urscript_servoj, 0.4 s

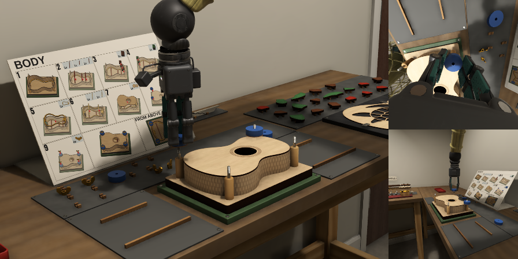R joints 132 11 35 110 -51 -43 12, 669 -14 1013, 0 0 -100, 75 -66 0, 37. Torso joints 710. Base. Camera -67 938 1437, 56 -76 -33, -82 -58 -4
servoj([2.2999, 0.1945, 0.6134, 1.9212, -0.8892, -0.7537, 0.2034])
rq_move(171)
set_torso([0.710])
set_base([0.000, 0.000, 0.0000])

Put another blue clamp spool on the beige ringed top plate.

servoj([2.2899, 0.1855, 0.6043, 1.9221, -0.8962, -0.7363, 0.2096])
rq_move(193)
set_base([0.000, 0.000, -0.0003])
